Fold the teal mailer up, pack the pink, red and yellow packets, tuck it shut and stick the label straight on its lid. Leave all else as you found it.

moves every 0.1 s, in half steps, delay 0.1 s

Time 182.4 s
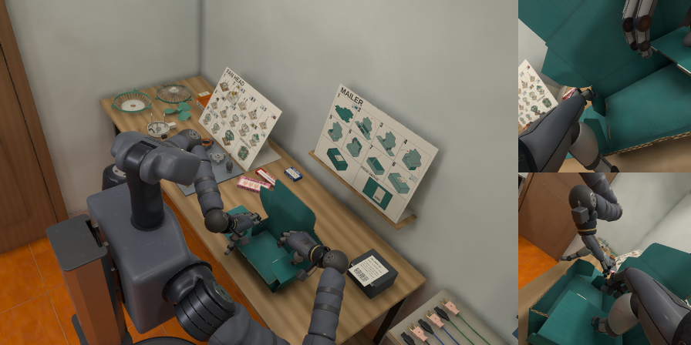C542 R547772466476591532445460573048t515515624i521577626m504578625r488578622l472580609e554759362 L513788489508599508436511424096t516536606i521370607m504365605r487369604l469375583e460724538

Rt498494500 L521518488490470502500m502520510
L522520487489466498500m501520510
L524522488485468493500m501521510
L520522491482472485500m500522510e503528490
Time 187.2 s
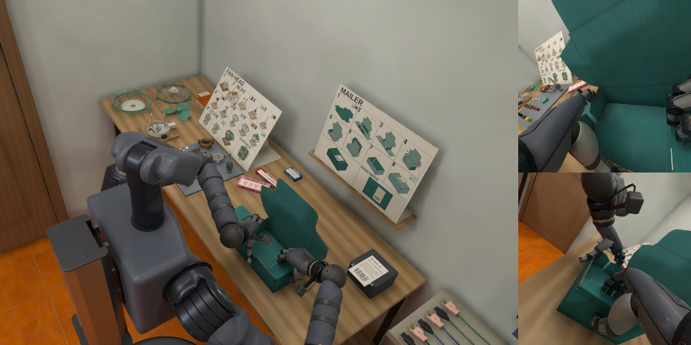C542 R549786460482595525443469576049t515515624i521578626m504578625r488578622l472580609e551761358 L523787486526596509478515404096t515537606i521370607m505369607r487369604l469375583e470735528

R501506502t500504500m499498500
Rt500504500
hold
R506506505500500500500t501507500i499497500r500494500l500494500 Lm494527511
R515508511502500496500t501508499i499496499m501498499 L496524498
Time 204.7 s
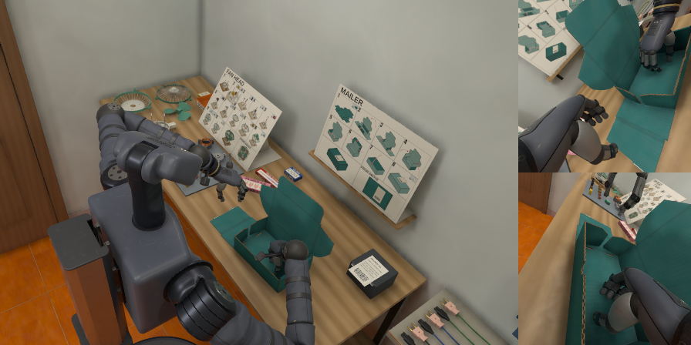C542 R540796472500600499479501598031t515523624i521568625m504568625r487570621l472573609e549765372 L499772524507600500401507489047t515484625i521422625m504422625r487422622l473420609e396706543

R502542496m500502501
Ri500503501
Rt501502500i500504501m501503501
Rt501503500i500505501
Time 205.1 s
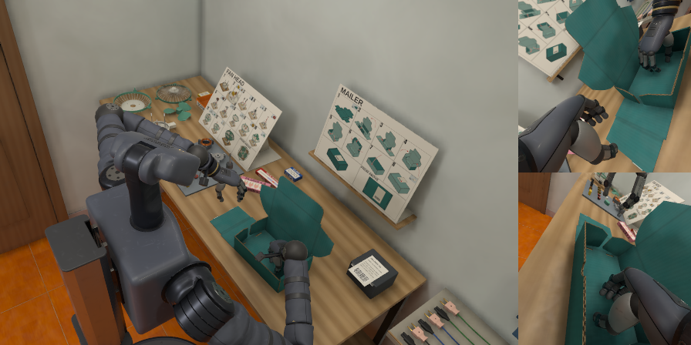C542 R540796472501600499479501598031t515522624i521567625m504568625r487570621l472573609e549765373 L498772524507600501401507489047t515484625i521422625m504422625r487422622l473420609e396707543

Rm500504501
Ri499506502m500504501
Rt501504500i500502501m500501501 L506502505
Rt501508499i500499500m500499500 L509502506
Rt501512498i500497500m500498500 L509504506
hold
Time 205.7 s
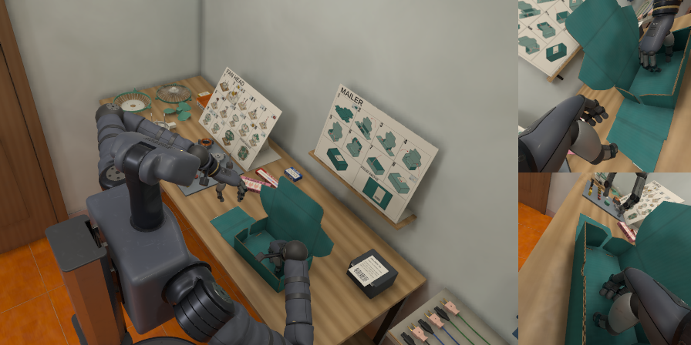C542 R540796472501600499479501598031t515522624i521567624m504569625r487570621l472573609e549766373 L499772524507600501401507489047t515484625i521422625m504422625r487422622l473420609e397707543

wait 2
Rt501511499
Rt501510499i500498500
Rt501509499e490508490 L505502504e496518498
Rt501508499i500499500m500501500 Le492526496
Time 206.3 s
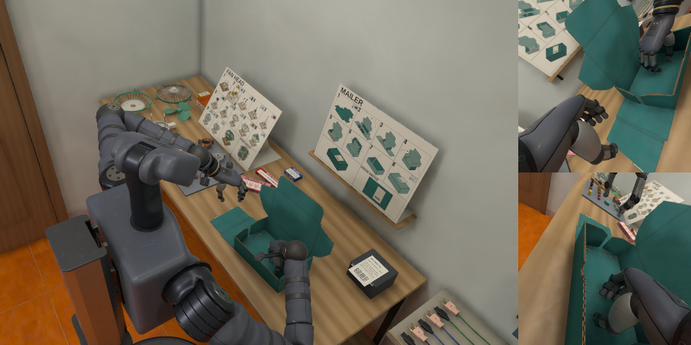C542 R540796472501600499479501598031t515522624i521567625m504567625r487570621l472573609e549765373 L499772524508600501401508489047t515484625i521422625m504422625r487422622l473420609e396708543

Rt501507499 Le492524496
Rt501506499i500500501 Le495522496
Rt501507499 Le495522496
Rt501509499i500499500 Le495522496
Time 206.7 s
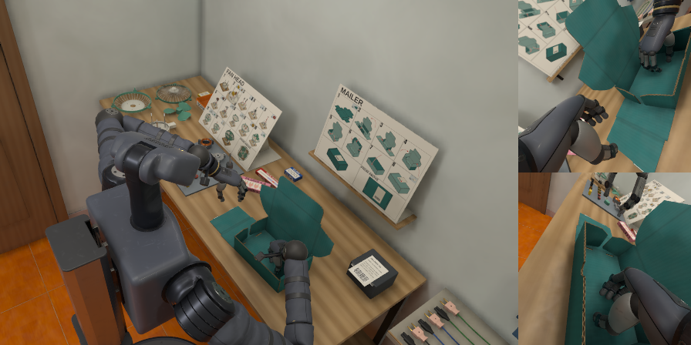C542 R540796472501600499479501598031t515521624i521567624m504568624r487570621l472573609e549765373 L499772524507600501401507489047t515484625i521422625m504422625r487422622l473420609e395713542

Rt501511499i500498500 Le495522496
Le495522496
Rt501511499m500499500 Le497526495
Rt501512498 Le497526495
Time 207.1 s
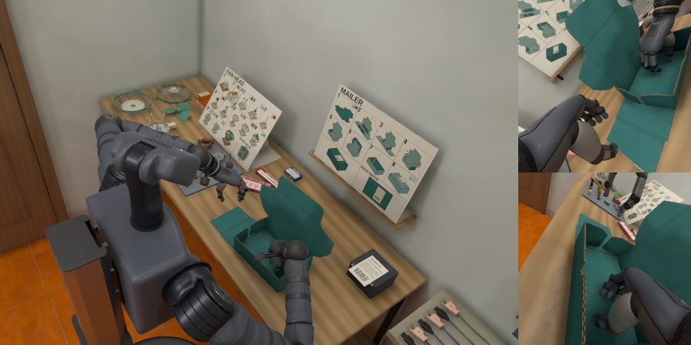C542 R540796472501600499479501598031t515522624i521567624m504568625r487570621l472573609e549765373 L499772524507600501401507489047t515484625i521422625m504422625r487422622l473420609e394718541

Rt501511498 Le498528494
Le498526494
Rt501509499i499498500 Le500528493
Le499534491
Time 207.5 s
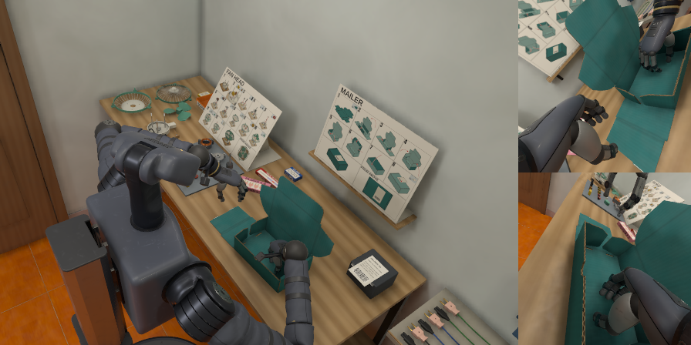C542 R540796472500600499479501598031t515522624i521567624m504567625r487570621l472573609e549765373 L499772524507600500401507489047t515484625i521422625m504422625r487422622l473420609e394724540

Le500538490
Ri500499500m500501500 Le501542487
Le504546485
Le505552482
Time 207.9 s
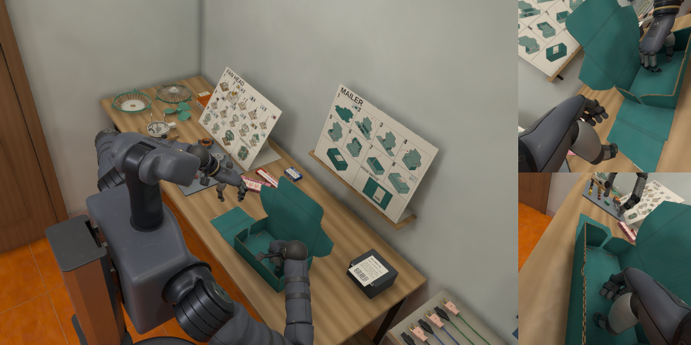C542 R540796472500600499479501598031t514522624i521567624m504567624r487570621l472573609e549765373 L499772524507600500401507489047t515484625i521422625m504422625r487422622l473420609e393733537

Ri500498500 Le507560478
Rt501511498i500497500m500499500 Le510566473
Rt501512498 Le517570469
L505502504501500502500e521574463
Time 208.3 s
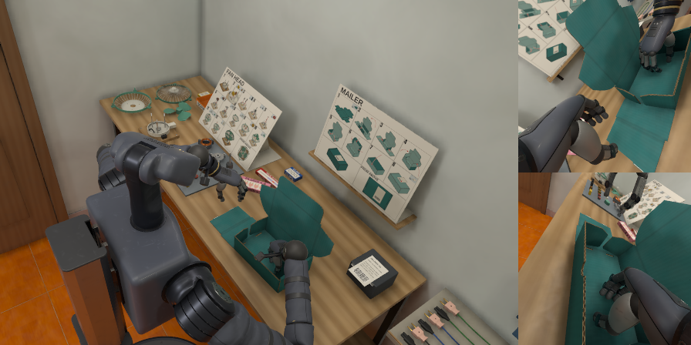C542 R540797472501600499479501598031t515522624i521567624m504567624r487570621l472573609e549765373 L499772524508600500401508489047t515484625i521422625m504422625r487422622l473420609e395747532

Le520560469
hold
Rt501511498 L505504504
Rt501511499
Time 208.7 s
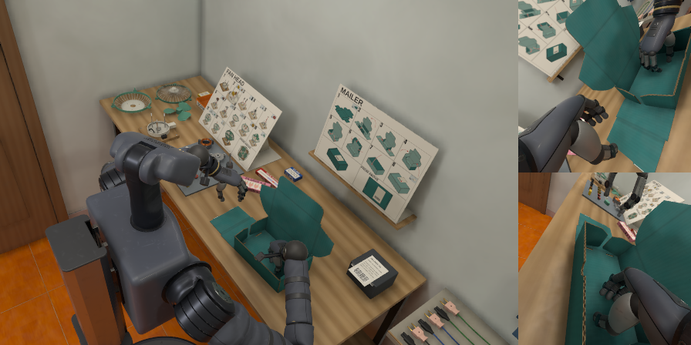C542 R540797472500600499479501598030t515522624i521567624m504567624r487570621l472573609e549765373 L499772524507600501401507489047t515484625i521422625m504422625r487422622l473420609e398755528

hold
Rt501510499
Ri500498500m500501500 L501510504497506492500
Rt501508499 L494518509495516482500
L489522512494522475500
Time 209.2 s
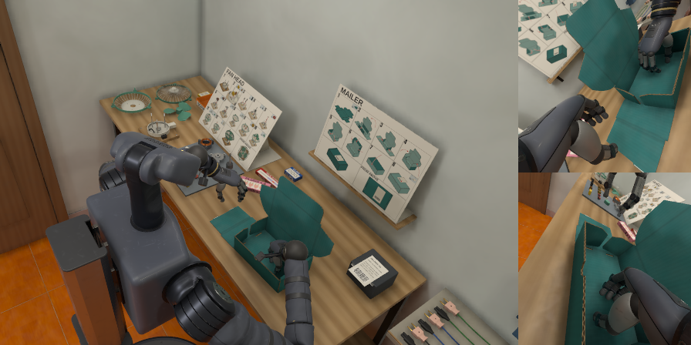C542 R540796472501600499479501598031t515522624i521567624m504568624r487570621l472573609e549765373 L498774525516599498401516497047t515484625i521422625m504422625r487422622l473420609e393754526

L489522512496522473500
L491522511494522475500
R501540494t501510498 L492522513494522475500
Rt501511498i499497500 L490524514493522473500
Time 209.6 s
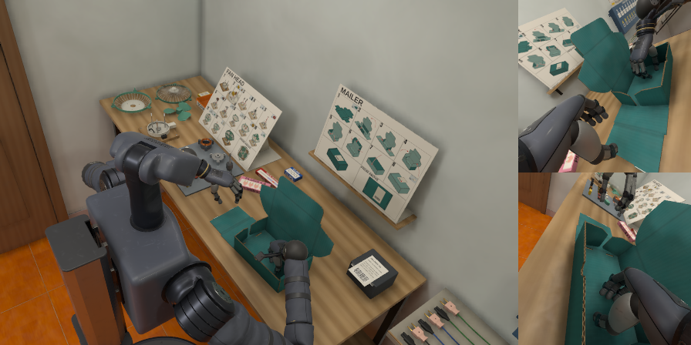C542 R540797472501600499479501598031t515522624i521567624m504568624r487570621l472573609e549765373 L496778527535593490407536512047t515484625i521422625m504422625r487422622l473420609e382752520

Rm500499500 L490524514493522473500
Rt501513498i500496500 L492524513496522473500
Ri500496500 L492524513496524473500
L492524513494524475500
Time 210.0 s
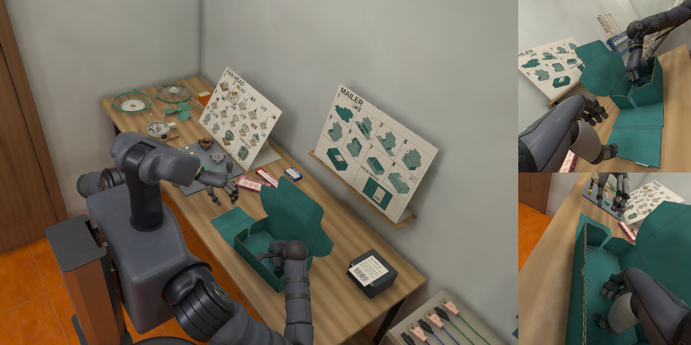C542 R540797472501600499479501598030t514522624i521567624m504567624r487570621l472573609e549765373 L494782528549585481418552523047t515484625i521422625m504422625r487422622l473420609e382760512

Rt501512498i500497500 L492524513494524475500
Rt501511498 L494526512494522475500
Rt501511499 L495530511493520473500
Rt501510499i500498500m500501500 L502536503493514476500
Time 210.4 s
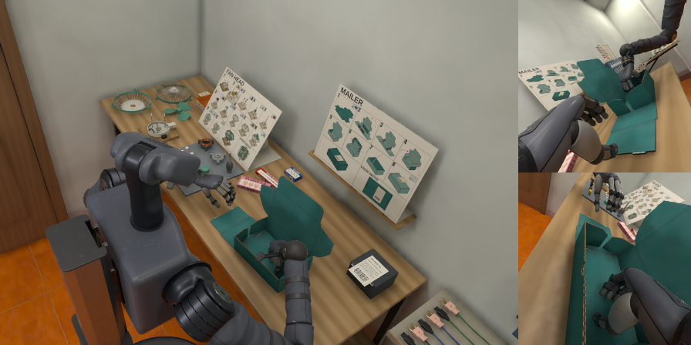C542 R540796472500600499479501598030t514522624i521567624m504567624r487570621l472573609e549766372 L492787530563571467438571533047t515484625i521422625m504422625r487422622l473420609e389769507

L510542493491506480500
Rt501509499 L513534491494500487500
L513516491
L513506494498500501500
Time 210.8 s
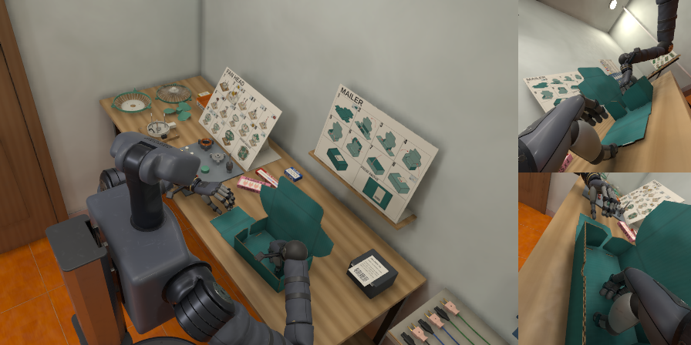C542 R540796472501600499479501598031t514522624i521567624m504568624r487570621l472573609e549765373 L493791528568564464444577531047t515484624i521422625m504422625r487422622l473420609e394774502

Rt501510499 L513504494
L513496494501500504500t501500500
L514484492504500509500
L516474491505500511500t503496500
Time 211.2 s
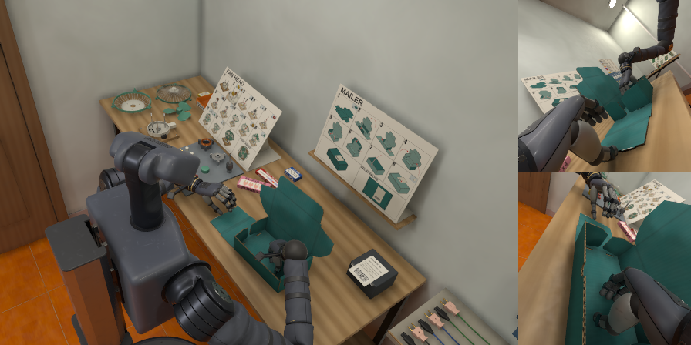C542 R540796472501600499479501598031t514522624i521567624m504568624r487570621l472573609e549765373 L495790526566567465441574532052t513489624i521422625m504422625r487422622l473420609e393773503

R503540493 L518472490505500511500t503494500
L518472487505500511500t504492500
L520474486502500510500t504490500
L523476484502500510500t505489499
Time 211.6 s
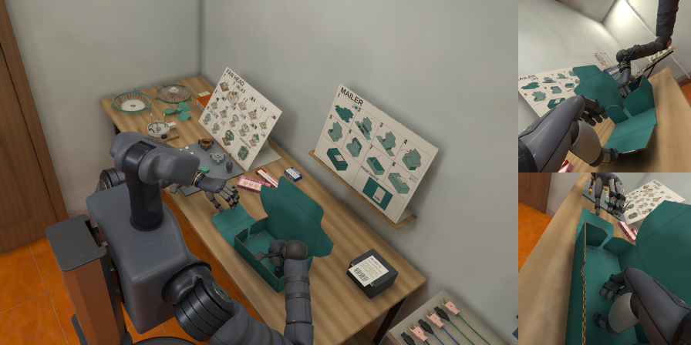C542 R540796472501600499479501598031t514522624i521567624m504568624r487570621l472573609e549765373 L497783524559574469435567536053t512490624i521422625m504422625r487422622l473420609e390770507

L523478481505500511500t506487499
L527482479504500509500t506487499
L527486479502500510500t506488499e502482523
L522492482t505490500
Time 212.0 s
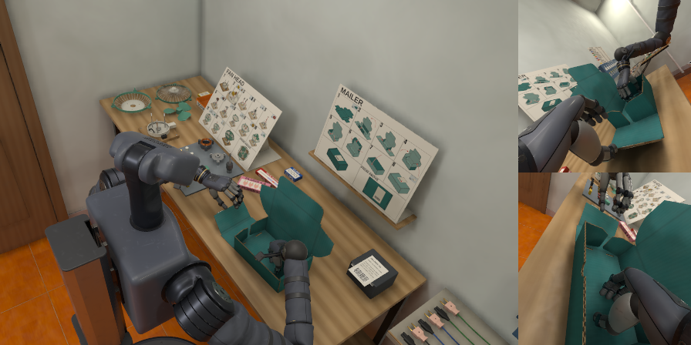C542 R540796472501600499479501598031t514522624i521567624m504568624r487570621l472573609e549765373 L500778521553580472430560538045t514482624i521422625m504422625r487422622l473420609e390766513

Rt501509499 L514500492500500503500t505494500
Rt501508499
Ri500498500 Lt504500501
Lt503502501
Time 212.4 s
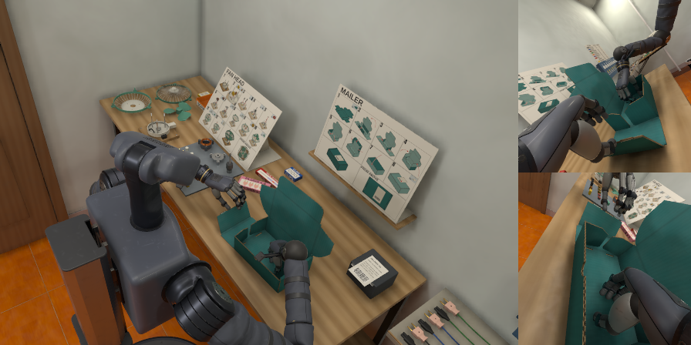C542 R540796472501600499479501598031t514522624i521567624m504568624r487570621l472573609e549765373 L501778520552580472430559539040t516477624i521422625m504422625r487422622l473420609e390765514

L487512519495500493500t503503501
L462522544490500485500t502504501
Rt501509499 L463546555489508484500t502503500
Rt501510499 L482572554490518485500t500503500
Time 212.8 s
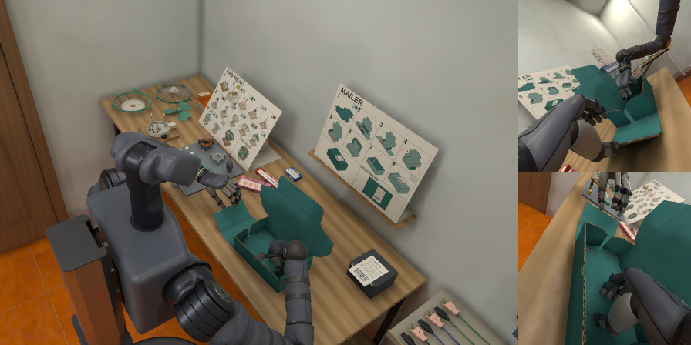C542 R540796472501600499479501598030t514523624i521568624m504568624r487570621l472573609e549765372 L495782527558574467436567537044t518481625i521422625m504422625r487422622l473420609e390768510

R502540496i500497500 L513560522491524491500t498503500
L538526481497522500500t497502500
L542486463505518507500
Rt501509498i500498500 L533454467509516509500
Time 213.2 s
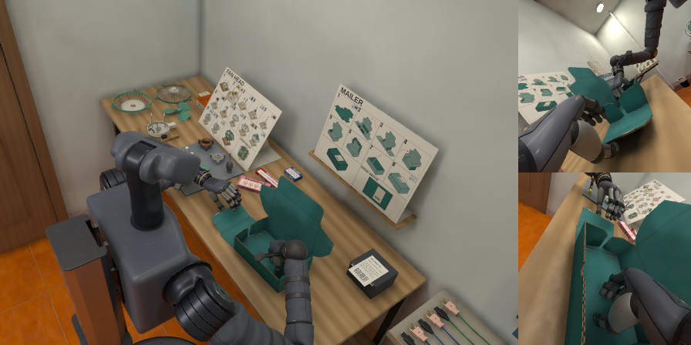C542 R540796472501600499479501598031t515522624i521567624m504568624r487570621l472573609e549765373 L500788525554572456444570545047t516484625i521422625m504422625r487422622l473420609e401771513

Rt501508499i500499500 L529440472511514512500
L534442469509512513500
Rt501510499i500498500 L543452460508512511500
Rt501513498i500497500m500499500 L549464451510510510500e535486529
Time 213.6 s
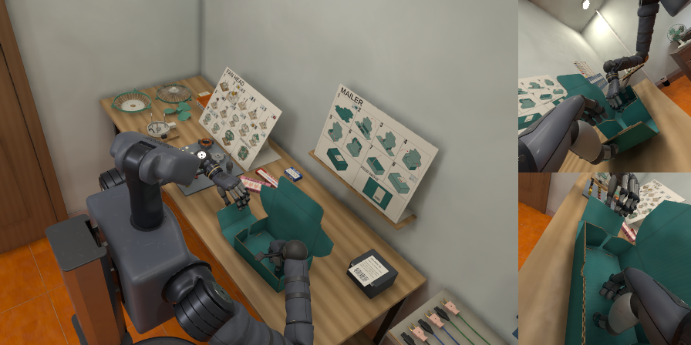C542 R540797472501600499479501598031t515522624i521567624m504568624r487570621l472573609e549765373 L507775516542580458444560557049t515486625i521422625m504422625r487422622l473420609e406766520

L552474449510510510500t500497499
L552480449509508509500
L555490447509504509500
Rt501512498 L557502445510502510500t500497500
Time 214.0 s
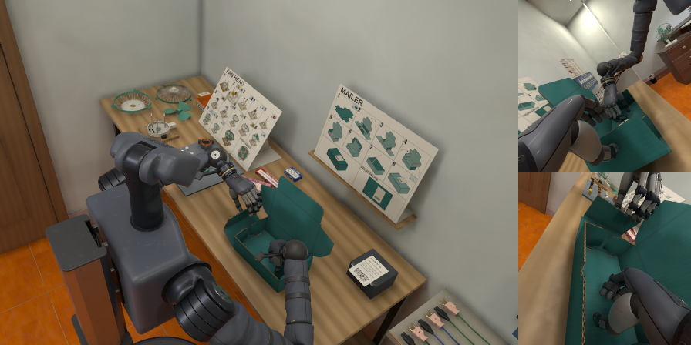C542 R540797472501600499479501598030t515522624i521567624m504567624r487570621l472573609e549765373 L516771505535586462443552564048t515485624i521422625m504422625r487422622l473420609e416765524

L557510445512500511500
Rt501511498 L555514447514500512500
L540512462509500509500t500498500
Ri500498500 L520506486
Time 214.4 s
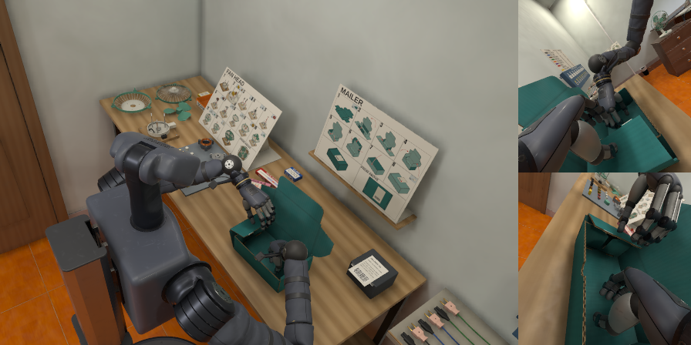C542 R540797472500600499479501598030t515522624i521567624m504567624r487570621l472573609e549765373 L525772494527591470440541569046t515483624i521422625m504422625r487422622l473420609e427765524

Rt501511499
Ri499497500
Lt500501500
Lt500501501
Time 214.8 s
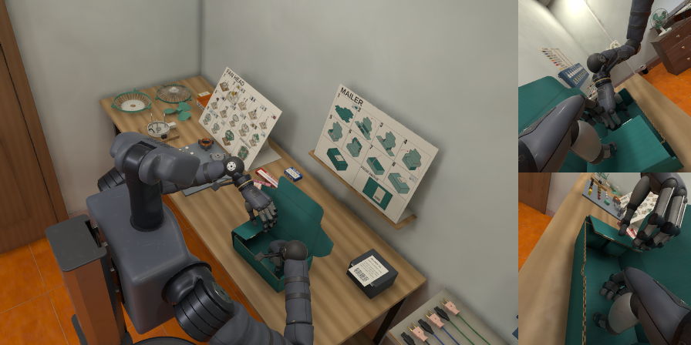C542 R540796472501600499479501598030t514522624i521567624m504567624r487570621l472573609e549765373 L526772494527591470440541568045t515482624i521422625m504422625r487422622l473420609e427765524

Rt501510498i500498500m500501500 L498498514491500494500t501502501
Rt501508499 L487488526481500484500
Rt501507499i500499500 L471482545475498478500t501502500
Rt501508499 L456480563474492477500t500502500
